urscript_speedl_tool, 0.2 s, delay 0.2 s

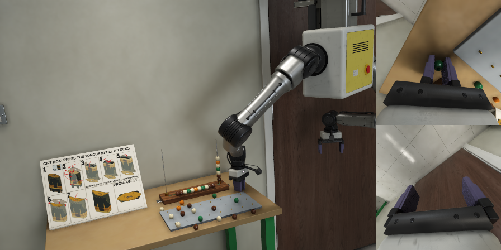R 692 653 1823, 0 100 0, -99 0 14, 94. L 182 728 1619, 0 100 0, -65 0 -76, 19. Base. Camera 1503, -2 24 97, 100 9 0

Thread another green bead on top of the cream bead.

speedl(in_tool([0.000, 0.000, 0.000, 0.00, 0.00, 0.00]), a=5) # right
rq_move(0) # right
speedl(in_tool([-0.008, 0.005, -0.173, 0.00, 0.00, 0.00]), a=5) # left
rq_move(214) # left
set_base([0.000, 0.000, 0.00])
